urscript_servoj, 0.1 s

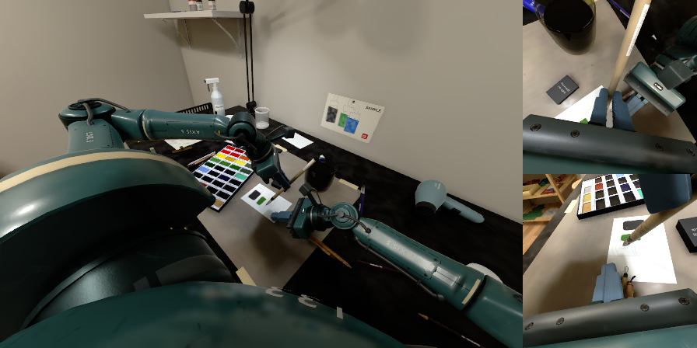R joints 68 -3 -98 75 -63 32 -57, 342 258 16, -27 80 -54, 95 32 0, 0. L joints 70 89 -75 131 -93 53 -1, 395 275 115, 40 -37 -84, -68 -73 0, 10. Torso joints 290. Base. Head 46 41. Camera 88 60 475, 52 54 -66, 72 -70 0
servoj([1.1911, -0.0522, -1.7184, 1.3008, -1.0959, 0.5638, -1.0032]) # right
rq_move(255) # right
servoj([1.2208, 1.5454, -1.3136, 2.2777, -1.6217, 0.9286, -0.0232]) # left
rq_move(233) # left
set_torso([0.290])
set_base([0.000, 0.000, 0.0000])
set_head([0.7995, 0.7224])

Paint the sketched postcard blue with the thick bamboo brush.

servoj([1.1910, -0.0546, -1.7229, 1.2962, -1.0977, 0.5662, -1.0012]) # right
servoj([1.2222, 1.5452, -1.3123, 2.2757, -1.6186, 0.9304, -0.0256]) # left
rq_move(255) # left
